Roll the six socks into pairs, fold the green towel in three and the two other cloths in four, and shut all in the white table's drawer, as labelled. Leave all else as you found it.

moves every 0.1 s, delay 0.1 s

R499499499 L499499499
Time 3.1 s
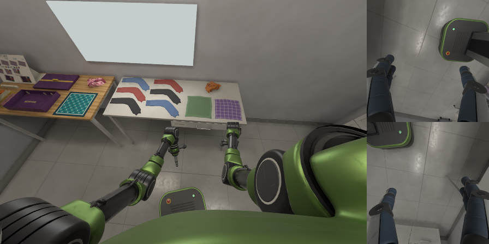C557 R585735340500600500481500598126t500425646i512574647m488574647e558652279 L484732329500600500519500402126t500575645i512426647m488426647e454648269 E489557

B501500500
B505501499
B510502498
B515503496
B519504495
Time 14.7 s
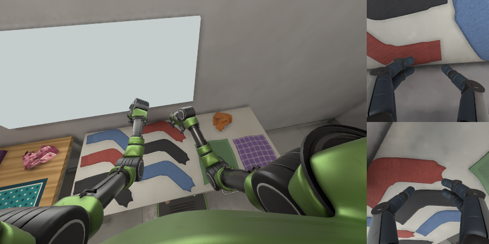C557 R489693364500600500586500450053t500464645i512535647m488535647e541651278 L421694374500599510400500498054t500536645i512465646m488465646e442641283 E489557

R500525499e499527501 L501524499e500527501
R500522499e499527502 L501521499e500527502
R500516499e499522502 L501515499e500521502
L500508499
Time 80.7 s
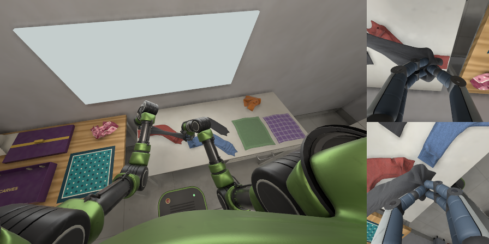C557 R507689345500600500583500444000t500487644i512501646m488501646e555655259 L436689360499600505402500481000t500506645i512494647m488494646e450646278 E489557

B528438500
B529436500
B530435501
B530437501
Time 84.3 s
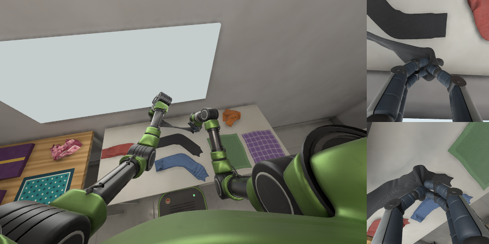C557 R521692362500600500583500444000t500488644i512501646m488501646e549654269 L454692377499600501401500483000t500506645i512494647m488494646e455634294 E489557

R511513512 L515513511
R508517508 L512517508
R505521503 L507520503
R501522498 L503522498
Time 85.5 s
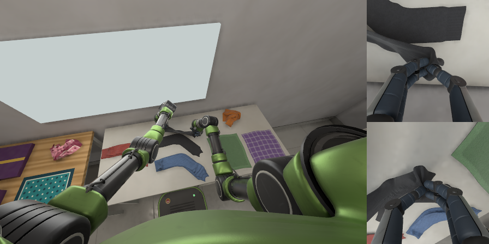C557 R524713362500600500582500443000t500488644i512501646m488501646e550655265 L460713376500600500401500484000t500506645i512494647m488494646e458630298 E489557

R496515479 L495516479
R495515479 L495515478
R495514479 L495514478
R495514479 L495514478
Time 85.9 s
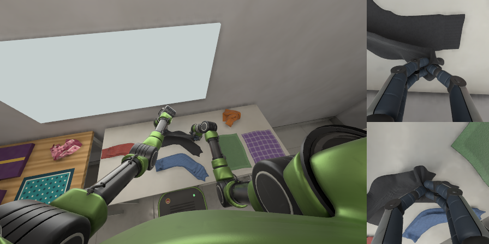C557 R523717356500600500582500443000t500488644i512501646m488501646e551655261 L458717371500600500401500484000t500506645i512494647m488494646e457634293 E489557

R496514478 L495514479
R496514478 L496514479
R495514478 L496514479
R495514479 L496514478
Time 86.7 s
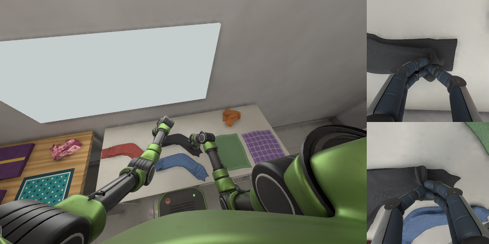C557 R520727343500600500582500443000t500488644i512501646m488501646e553655250 L456727358500600500401500484000t500506645i512494647m488494646e454643281 E489557

R499506493 L498506494
L499502497
hold
R500500499
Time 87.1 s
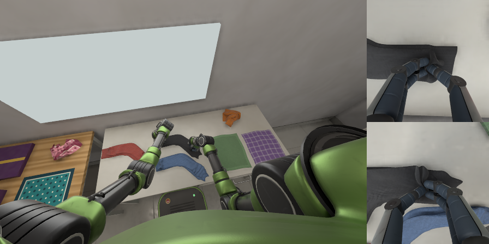C557 R520730341500600500582500443000t500488644i512501646m488501646e554655248 L455730355500600500401500484000t500506645i512494647m488494646e453644279 E489557

hold
hold
hold
hold
R499500498 L500500498
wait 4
Ri500484491 Lt500476485i500520489m500519490
Rt500514493i500494495m500493495 Lt500486491i500510493m500510494
Rt500496499i500513500m500513500 Lt500507498i500492498m500491499
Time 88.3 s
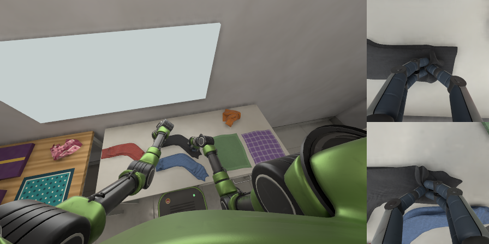C557 R519730340500600500582500443000t500488644i512501646m488501646e554655248 L455730355500600500401500484000t500506645i512494647m488494646e453644278 E489557

Rt500484501i500523501m500526501 Lt500522501i500481500m500480501
Rt500480502i500523501m500525501 Lt500525502i500477501m500476501
Ri500521501m500521501 L499499499t500520502m500482501
Rt500493500i500510500m500509500 Lt500508500i500491500m500491500
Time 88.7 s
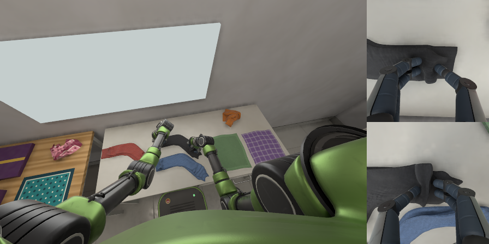C557 R519730340500600500582500443032t500473645i512522646m488523646e554655248 L455730355500600500401500484033t500526646i512476647m488476647e453644278 E489557

Rt500499500 Li500497500m500498500
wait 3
R503499497 L496499498
R506497494 L492497497
R508493492 L490493497
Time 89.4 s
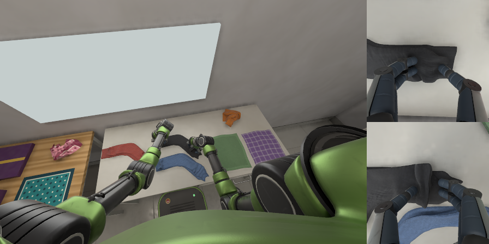C557 R519730340500600500582500443042t500470645i512529646m488529646e554655248 L455730355500600500401500484042t500530645i512471646m488471647e453645278 E489557

R508488493 L490488497
R506483495 L493483498
R504480496 L495480498
R503479497 L497479498
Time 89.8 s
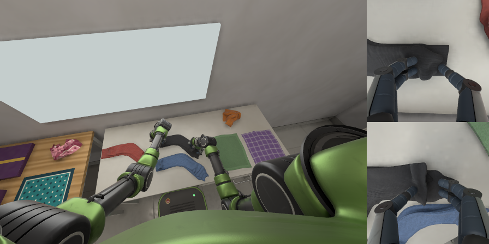C557 R522727338500600500582500443042t500470645i512529646m488529646e554655245 L452727354500600500401500484042t500530645i512471647m488471647e452646276 E489557

R502478498 L497478499
R502478498 L497478499
R503479497 L497479499
R503483497 L498483498
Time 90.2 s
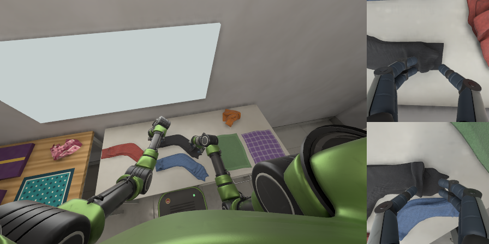C557 R523720338500600500582500443042t500470645i512529646m488529646e554654243 L451720354500600500401500484042t500530645i512471647m488471647e451647273 E489557

R502487497 L498488498
L499493499
hold
hold
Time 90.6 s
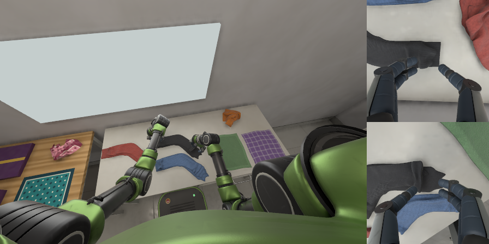C557 R524716337500600501582500443042t500470645i512529646m488529646e554654242 L450716354500600500401500484042t500530645i512471647m488471647e450648272 E489557

L500499499
hold
hold
R497501501500501500500t500501500 L489497494501501500500
R494503503500502500500t500507498i500495499m500495499 L477496490
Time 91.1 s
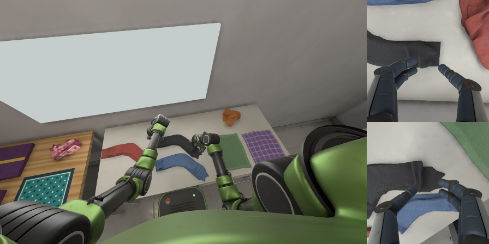C557 R524716337500600500582500443042t500470645i512529646m488529646e554654242 L449715353500600500401500484042t500530645i512471647m488471647e450648272 E489557

R490506506500504500500t500503500i500497500m500497500 L461494484502502501500
R488507506500505500500t500506499i500496500m500495500 L451493480503503501500
R487507507500505500500t500514496i500489498m500489498 L445492476503503501500
R488507506500504500500t500502500i500499500m500498500 L444491474503503500500
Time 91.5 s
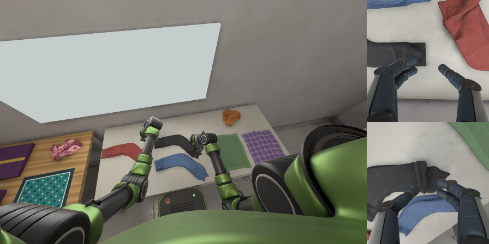C557 R520718339500600500579500439028t500478644i512524646m488523646e554655245 L435713348500600503401500487042t500530645i512471647m488471647e445651262 E489557

R490507505500503500500t500496502i500501501m500502501 L445491474
R493508503500502500500t500492503 L445491474
R496507503m500503501 L445491474
R498506501501501500500 L445491473
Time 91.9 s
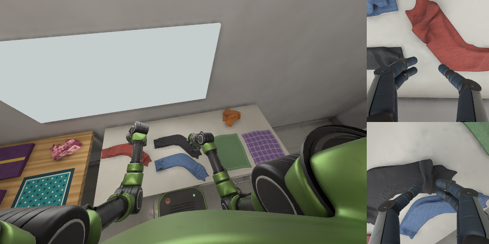C557 R518720341500600500578500437032t500475645i512524647m488524647e554655247 L419711341501600505401501489042t500530645i512471647m488471647e443653255 E489557

R499506500 L446491472
R499505500 L446491471
R499506500 L447491470499499501500
R499505500 L447491470
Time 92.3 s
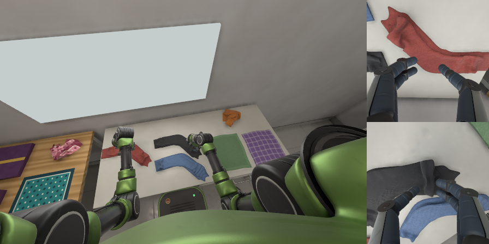C557 R517723342500600500577500436033t500475646i512524647m488525647e554655248 L399708331501600505401501489042t500530645i512471647m488471647e440655247 E489557

R500505500 L447492469498498501500
R500505500 L448491469
R500504499 L448492468498498501500
R500504499 L450491469498497501500
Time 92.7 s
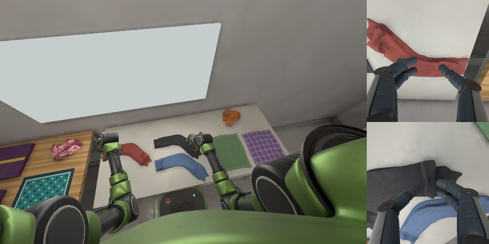C557 R517724342500600500577500436033t500475646i512524647m488525647e554655248 L381705321501600503401501487042t500530645i512471647m488471647e439655245 E489557

R500503499 L459493474497497501500
L470494480
L483497488
R501500499
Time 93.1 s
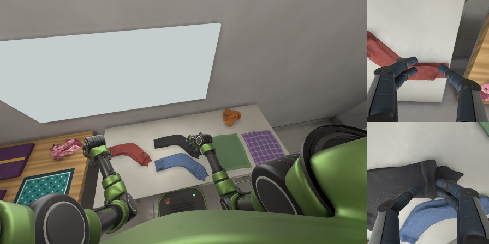C557 R517725342500600500577500436033t500474646i512524647m488525647e554655249 L370703314500600501401500485042t500530645i512471647m488471647e437655246 E489557

hold
hold
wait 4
L501499500
hold
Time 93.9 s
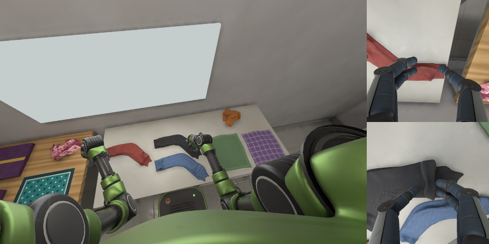C557 R517725342500600500577500436033t500474646i512524647m488525647e554655248 L369703313500600500401500484042t500530645i512471647m488471647e437655246 E489557

hold
R501502500 L501499499
R501504500
R500508500
R500510499
R500511499
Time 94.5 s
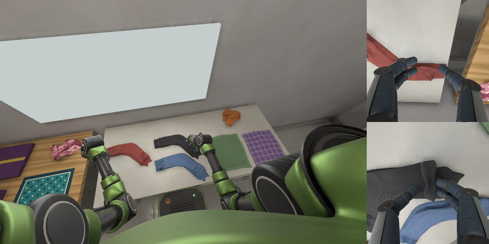C557 R517727342500600500577500436033t500474646i512524647m488525647e554655249 L369703313500600500401500484042t500530645i512471647m488471647e437655246 E489557

R501511499
R501509499
R501507499
hold
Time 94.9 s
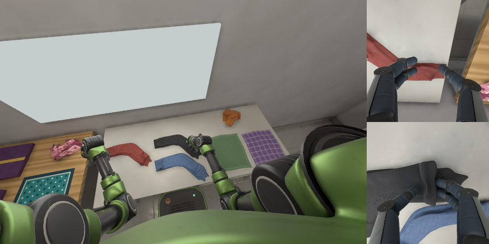C557 R517730342500600500577500436033t500474646i512524647m488525647e554655249 L369703313500600500401500484042t500530645i512471647m488471647e437655246 E489557

hold
hold
R501501498t500491500i500509500m500508500
R502501498t500480500i500520500m500516500
R503501497t500472499i500527499m500520500
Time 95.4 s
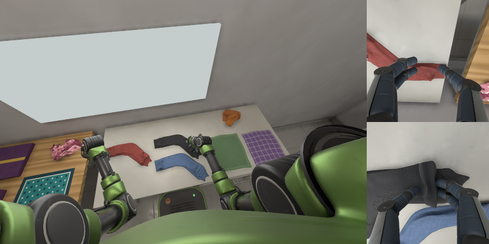C557 R517731342500600501577500436039t500472645i512528647m488528647e554655249 L369703313500600500401500484042t500530645i512471647m488471647e437655246 E489557

R504501496t500474498i500526498
R504500496t500481497i500519497
R504500496m500505500
R504500497t500505501i500496501m500497500
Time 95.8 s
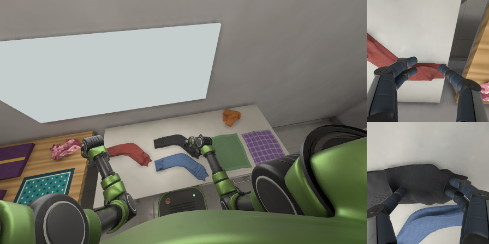C557 R518731341500600500577500436086t500445644i512553645m488543647e554655249 L369703313500600500401500484042t500530645i512471647m488471647e437655246 E489557

R504500497t500519502i500484502m500490499
R504499497t500529500i500476501m500482498
R504499496t500503501i500497501m500499500
Rt500509500i500492500m500492500
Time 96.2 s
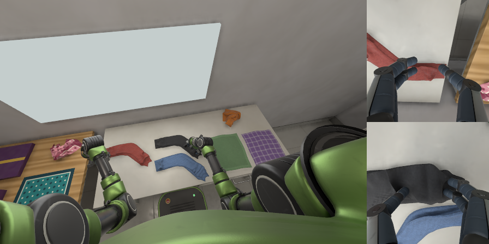C557 R519731340500600500577500436065t500458645i512543646m488536646e554655248 L369703313500600500401500484042t500530645i512471647m488471647e437655246 E489557

R503500497t500514498i500488499m500487498
R503500497t500513499i500488499m500488499
R504500496t500507499i500494499
R504500496t500502500i500496500m500496500
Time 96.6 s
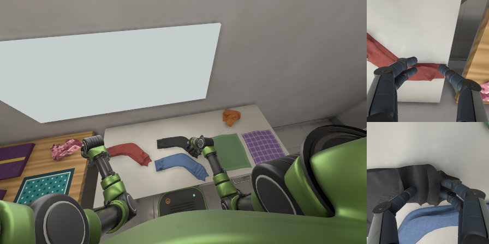C557 R520731339500600501577500436038t500472644i512531646m488524645e555655246 L369703313500600500401500484042t500530645i512471647m488471647e437655246 E489557

Rt500501501i500498501m500498501
R502500498t500500501i500499501m500499501
hold
Ri500499500m500499500
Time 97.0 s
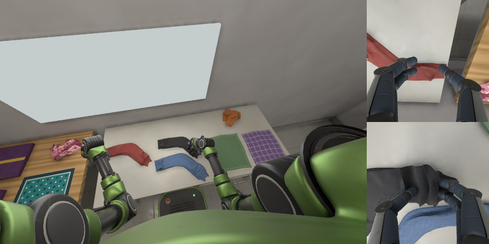C557 R521731339500600501577500436036t500472645i512529646m488521646e555655246 L369703313500600500401500484042t500530645i512471647m488471647e437655246 E489557

R501500499m500499500
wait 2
R502497498i500501500m500501500
R502494498t500499500m500504500
R503489497t500497500m500508500
R503486497i500501500m500508500
R504485496i500501500
